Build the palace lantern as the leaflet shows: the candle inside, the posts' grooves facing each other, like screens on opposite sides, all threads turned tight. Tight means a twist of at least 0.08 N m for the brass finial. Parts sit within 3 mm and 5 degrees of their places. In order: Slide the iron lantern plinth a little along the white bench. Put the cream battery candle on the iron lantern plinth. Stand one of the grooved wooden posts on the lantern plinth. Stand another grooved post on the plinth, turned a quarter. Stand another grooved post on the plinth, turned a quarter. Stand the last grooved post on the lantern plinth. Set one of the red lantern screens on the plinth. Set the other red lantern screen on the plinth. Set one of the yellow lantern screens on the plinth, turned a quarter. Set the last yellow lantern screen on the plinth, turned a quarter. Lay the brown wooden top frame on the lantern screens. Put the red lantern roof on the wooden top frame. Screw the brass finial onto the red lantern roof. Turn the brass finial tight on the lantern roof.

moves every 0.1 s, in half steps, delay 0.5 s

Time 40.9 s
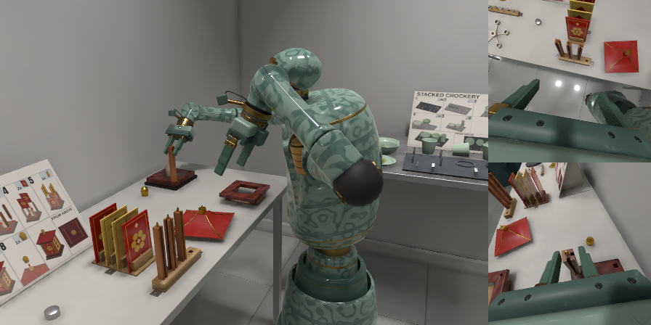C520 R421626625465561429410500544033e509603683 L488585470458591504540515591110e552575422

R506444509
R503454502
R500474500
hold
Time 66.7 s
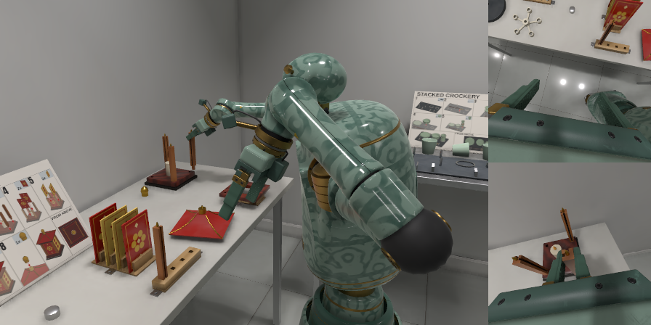C520 R438617653429561534543500590017e548590644 L494585417458590504539515591110e558575369

hold
R487502507
R473504512e475504496
R473510512
R483510509
R494508505
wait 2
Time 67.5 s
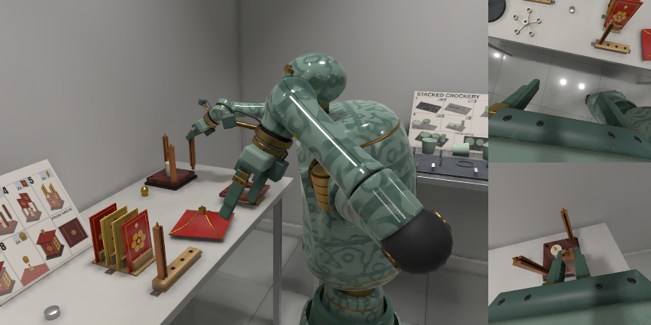C520 R436618653429561534543500590017e547590644 L494585417458590504539515591110e558575369

hold
hold
hold
hold
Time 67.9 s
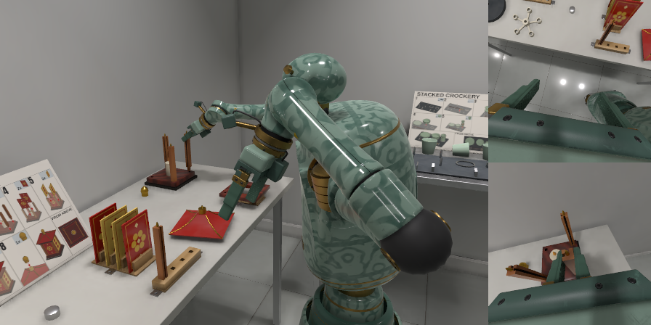C520 R432620655429561534543500590017e543591644 L494585417458590504539515591110e558575369

hold
R500500500
R498504499
R498508499
R500510500
R500510500
R502512501
R500516500
R498512499
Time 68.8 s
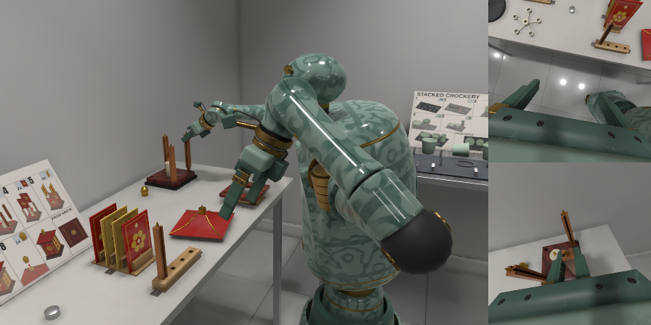C520 R432620655429561534543500590017e543591644 L494585417458591504539515591110e558575369

R501508498
R501508498
R500510500
R498510499
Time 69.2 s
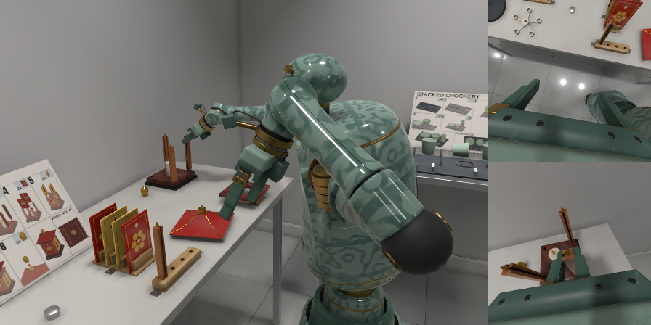C520 R432623655429561535543500590017e543592644 L494585417458590504539515591110e558575369

R498508499
hold
R500506500499500502500
hold
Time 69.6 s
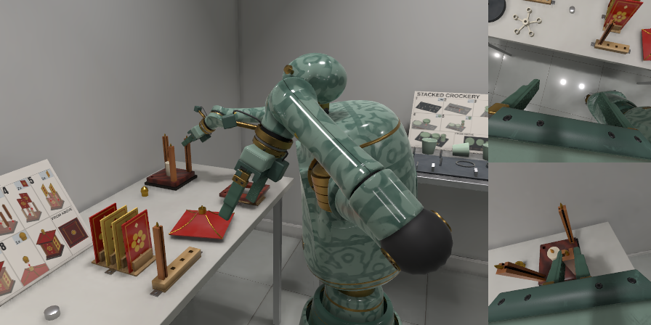C520 R432625655429561535543499590017e543592644 L494585417458590504539515591110e558575369

hold
R500500500500500500500
hold
hold
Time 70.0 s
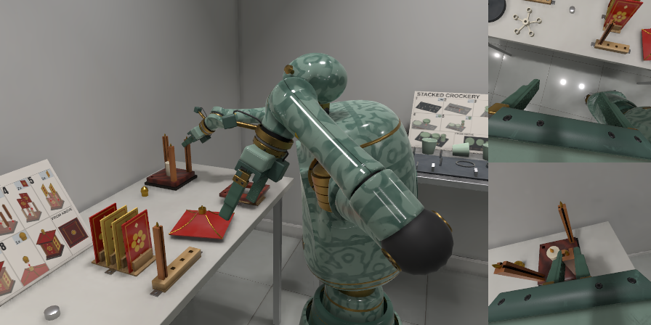C520 R432626655429561535543499590017e543593644 L494585417458590504539515591110e558575369

hold
R500498500
hold
hold
hold
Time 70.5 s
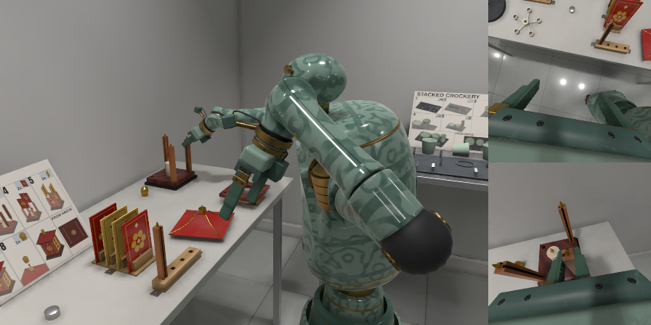C520 R432626655429561535543499590017e543593644 L494585417458591504539515591110e558575369

R500498500500500500516
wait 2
R503500500
R504498498
R513488493
R525474487
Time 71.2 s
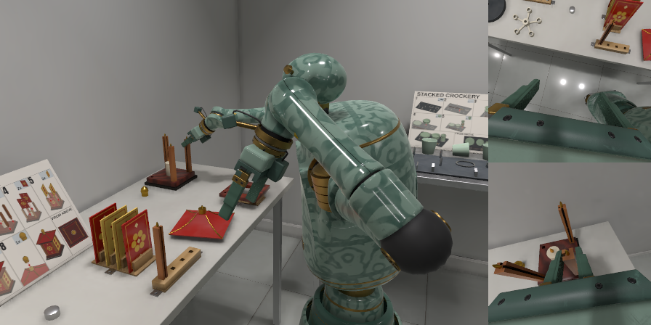C520 R432625655429561535543499590033e543593644 L494585417458591504539515591110e558575369

R539456479
R546446467500496500500
R539452436498486499500
R526466407498478499500
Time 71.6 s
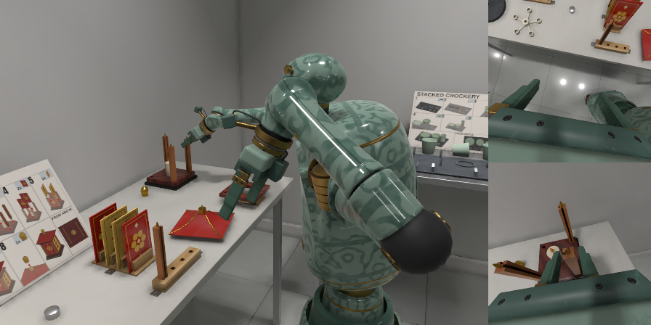C520 R433625655429561535544499590033e543592644 L494585417458591504539515591110e558575369

R512480389500472497500
R504492380499468494500
R498500378498466496500
R498504378498466496500
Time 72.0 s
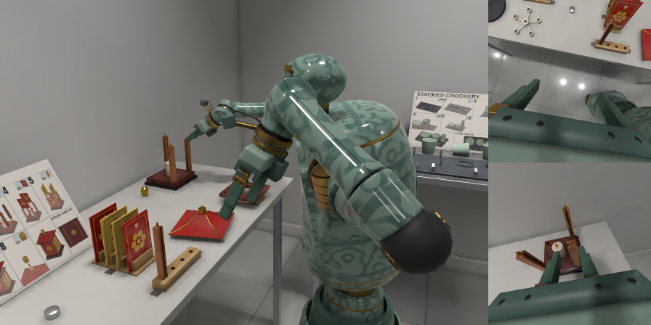C520 R440616649428561533542499591033e550589645 L494585417458591504539515591110e558575369

R496506376498466496500
R495504378500468497500
R496504381500468497500e445514486
R498504380501468496500e439512484
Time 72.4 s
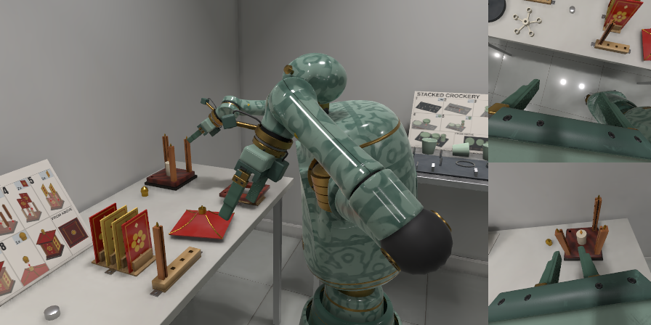C520 R442613626424563518523499597033e551587645 L494585417458591504539515591110e557575369

R501504380501470496500
R501504380499472494500
R501500380500472497500
R503500381500472497500
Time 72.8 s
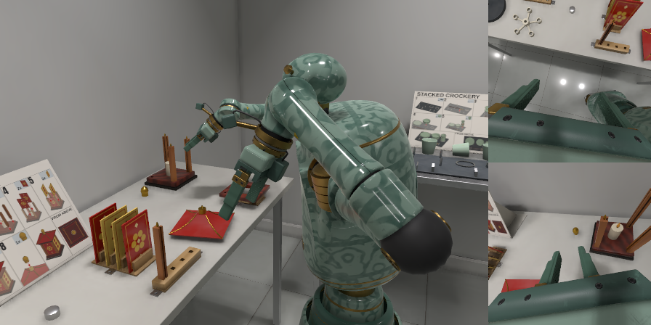C520 R441614601424564500500499600033e542591643 L494585417458591504539515591110e557575369

R506500381500472497500
R504498382501472496500
R507496382501472496500
R509492383500472497500
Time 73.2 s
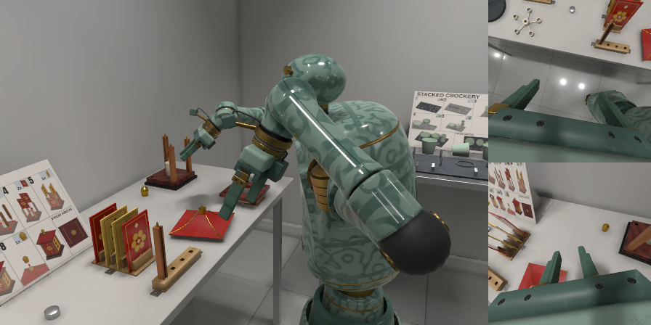C520 R441615576427567485479500598033e528594639 L494585417458591503539515591110e557575369

R509492383501472498500
R509490383502470497500
R509490383502470497500
R509486383500470497500
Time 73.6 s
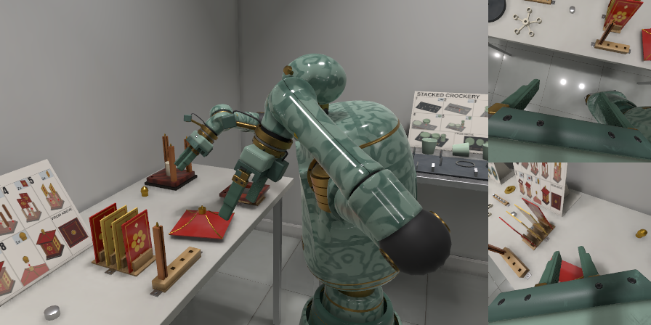C520 R442615551434569471460500591033e513597630 L494585417458591503539515591110e557575369

R509486383501468498500
R509486383501468498500
R509488383501468498500
R508488385501468498500
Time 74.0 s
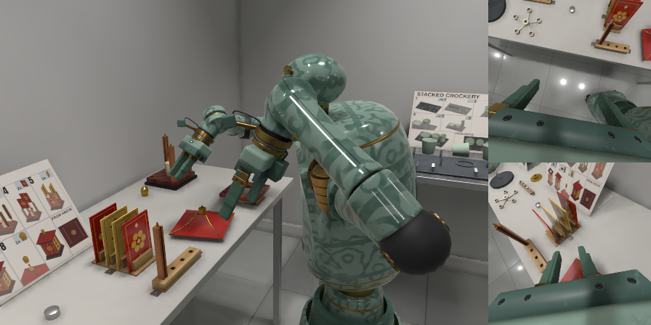C520 R443613527443571459442500581033e498597616 L494585417458591503539515591110e557575369

R508494385501468498500
R505502388501468498500
R502518396501472498500
R497536409500478500500
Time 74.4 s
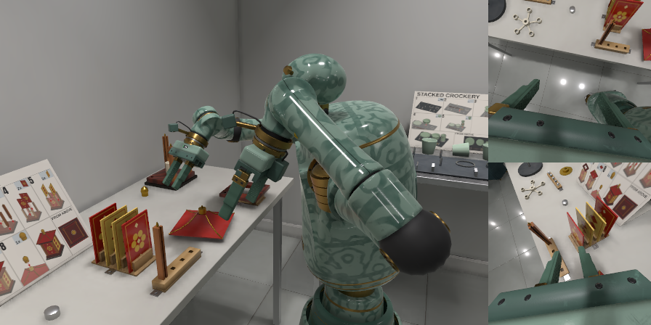C520 R444611502454573449425500566033e487595599 L494585417458591503539515591110e557575369

R493556437500486500500
R490566464
R487562477
R489552479
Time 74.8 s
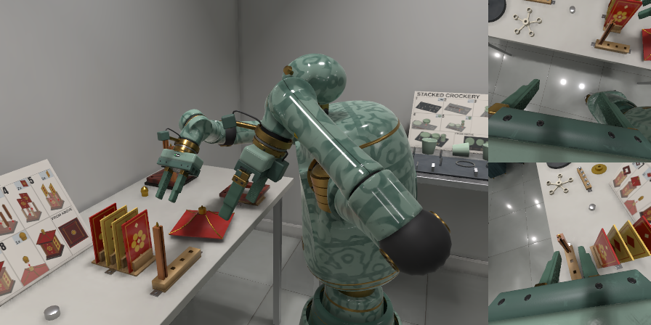C520 R445610479468574441412500547033e480592580 L494585417458591503539515591110e557575369

R490536480
R492524484
R496512492
hold
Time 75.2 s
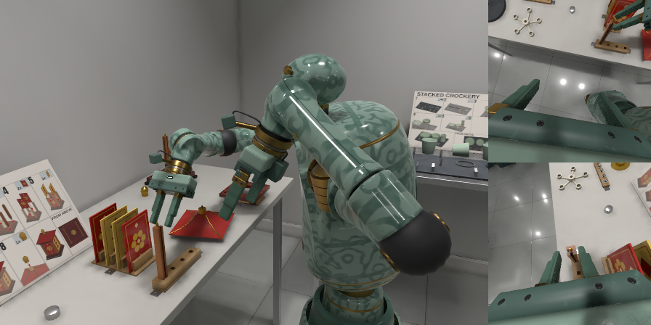C520 R444622466474575439408500540033e480597567 L494586417458591504539515591110e557575369

hold
hold
R501494506499504502500
R501490508499506502500
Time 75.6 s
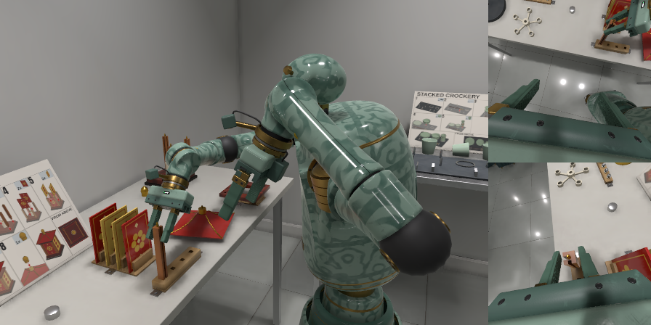C520 R442629462474575439408500540033e481602563 L494585417458591504539515591110e557575369

R501492508
R500496503
hold
hold
R502498501500500500467
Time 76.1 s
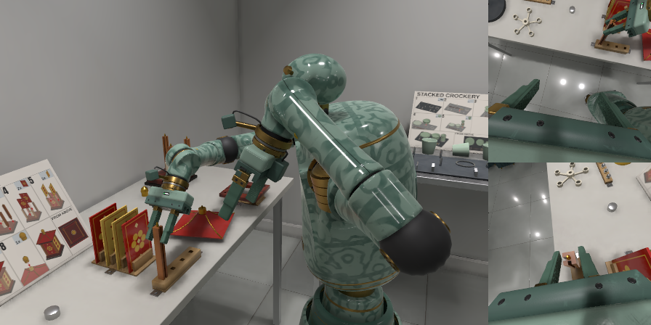C520 R442629463473574439409500541033e481602563 L494586417458591504539515591110e557575369

hold
hold
hold
hold
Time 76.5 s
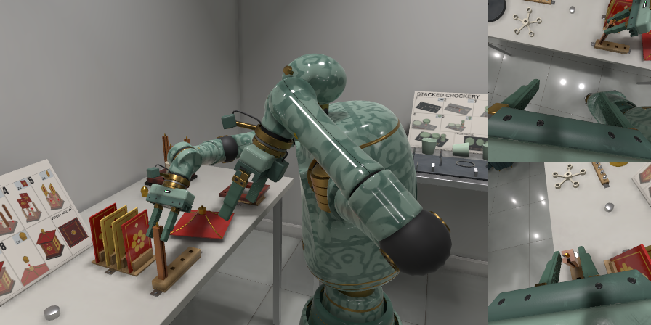C520 R442628463471574439409500542033e481602564 L494585417458591504539515591110e557575369

hold
R500482500
R500462500
R503442500
R503434500
R503432500
